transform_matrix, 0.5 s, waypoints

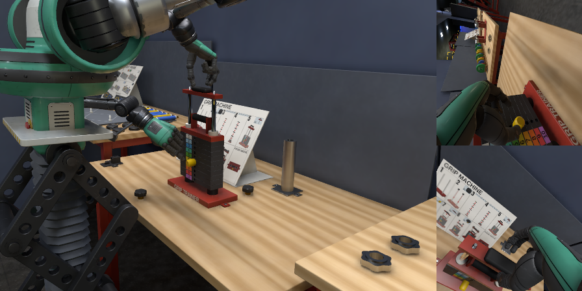R 439 64 378, 0 -1 -100, 100 0 0, 44, tips 15 17 124, 24 76 125, 7 76 125, -10 40 66, -21 39 59. L 345 62 147, 67 2 -74, -1 100 1, 24, tips 15 -20 124, 15 -73 126, 7 -44 74, -10 -40 66, -21 -39 59. Base. Camera -227 -940 483, 57 78 -25, 81 -59 2
right matrix: 0.001 1.000 0.000 0.439 1.000 -0.001 -0.010 0.064 -0.010 0.000 -1.000 0.378; gripper: 0.044; thumb: 0.015 0.017 0.124; index: 0.024 0.076 0.125; middle: 0.007 0.076 0.125; ring: -0.010 0.040 0.066; little: -0.021 0.039 0.059
left matrix: -0.744 -0.014 0.668 0.345 -0.005 1.000 0.016 0.062 -0.669 0.008 -0.744 0.147; gripper: 0.024; thumb: 0.015 -0.020 0.124; index: 0.015 -0.073 0.126; middle: 0.007 -0.044 0.074; ring: -0.010 -0.040 0.066; little: -0.021 -0.039 0.059
base: 0.000 0.000 0.000

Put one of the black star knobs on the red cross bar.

right matrix: 0.001 1.000 -0.006 0.439 1.000 -0.001 -0.018 0.064 -0.018 -0.006 -1.000 0.394; index: 0.023 0.077 0.125
left matrix: -0.744 -0.014 0.669 0.344 -0.005 1.000 0.016 0.062 -0.669 0.008 -0.743 0.147; thumb: 0.015 -0.019 0.124; index: 0.014 -0.074 0.126; little: -0.021 -0.039 0.060
